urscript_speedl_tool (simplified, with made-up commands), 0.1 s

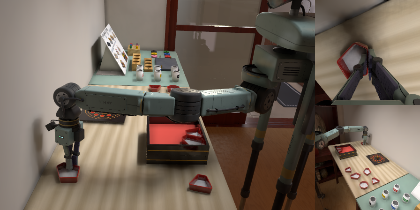R -270 596 766, -3 100 -9, 32 10 94, 2. Base. Camera 621, 2 43 90, 100 -4 0

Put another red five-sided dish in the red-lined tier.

speedl(in_tool([-0.014, 0.003, -0.111, 0.00, -0.01, -0.09]), a=5)
rq_move(255)
set_base([0.000, 0.000, 0.00])
